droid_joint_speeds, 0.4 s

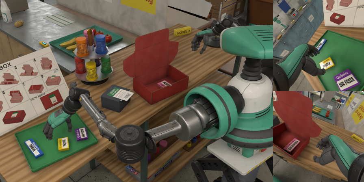R joints 56 55 -23 106 75 -84 30, 529 -231 1085, -6 34 -94, 98 17 0, 33, tips 15 23 124, 21 71 126, 4 71 125, -12 71 122, -27 73 109. L joints 32 88 -25 91 54 -78 76, 464 620 978, 5 -3 -100, -34 -94 1, 63, tips 15 -8 125, 21 -86 126, 4 -86 125, -13 -87 121, -28 -89 109. Torso joints 257. Base. Camera -465 850 1820, 68 -46 -58, -56 -83 -1

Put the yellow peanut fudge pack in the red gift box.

[0.00, 0.00, 0.00, 0.00, 0.00, 0.00, 0.00, 0.65, 0.000, 0.000, 0.000, 0.000, 0.000, 0.000, 0.000, 0.000, 0.000, 0.000, 0.000, 0.000, 0.000, 0.000, 0.000, -0.18, -0.08, -0.13, -0.04, -0.14, 0.25, 0.20, 0.34, 0.000, 0.000, 0.000, 0.000, 0.000, 0.000, 0.000, 0.000, 0.000, 0.000, 0.000, 0.000, 0.000, 0.000, 0.000, 0.000, 0.000, 0.000, 0.000]
